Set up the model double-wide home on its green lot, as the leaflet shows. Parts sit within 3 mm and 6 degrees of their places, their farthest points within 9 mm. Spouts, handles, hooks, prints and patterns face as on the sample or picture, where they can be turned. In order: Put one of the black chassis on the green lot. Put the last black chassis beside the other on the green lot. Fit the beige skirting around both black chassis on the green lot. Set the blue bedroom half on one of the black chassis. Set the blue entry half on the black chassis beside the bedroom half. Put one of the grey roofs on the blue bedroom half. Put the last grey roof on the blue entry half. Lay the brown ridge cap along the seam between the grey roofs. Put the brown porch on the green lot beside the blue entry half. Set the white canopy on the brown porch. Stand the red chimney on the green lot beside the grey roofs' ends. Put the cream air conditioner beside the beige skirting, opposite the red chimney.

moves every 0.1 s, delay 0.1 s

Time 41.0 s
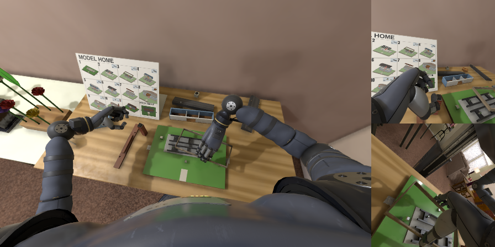C560 R522649304479598505466498406096t515489623i521607624m504605625r488602622l472598605e601605277 L436631327575566501486518402007t517469607i518437608m506457574r490460566l479461560e407623227

R464507516500488499500
R475506511500492500500
R486505506500495500500
hold
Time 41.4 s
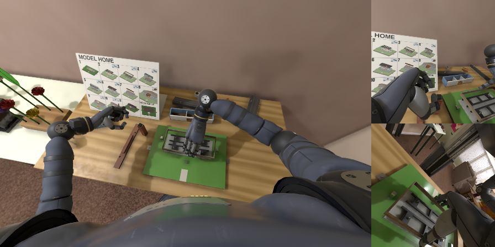C560 R508652310480598501483497402096t515489623i521607624m504605625r488602622l472598605e583609290 L436631327575566501486517402007t517469607i518437608m506457574r490460566l479461560e407623227

hold
hold
hold
hold
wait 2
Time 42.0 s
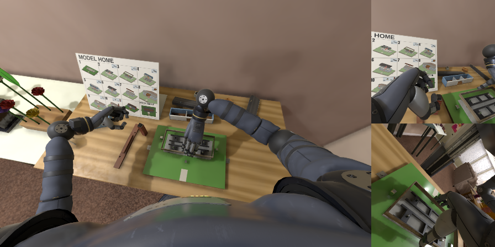C560 R508652310480598501483498401096t515489623i521607624m504605625r488602622l472598605e581609291 L436631327575566501486517402007t517469607i518437608m506457574r490460566l479461560e407623227

R501504499500500501500
R501509499
R501511500
R500511500i500492503r500498500
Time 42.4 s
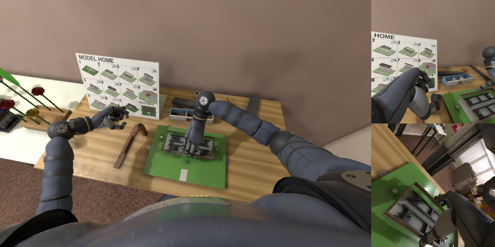C560 R508655310480598501483498401096t515489623i521607624m504605625r488602622l472598605e581609290 L436631327575566501486518402007t517469607i518437608m506457574r490460566l479461560e407623227

R500511500
R500511500
R500510500
R500509500
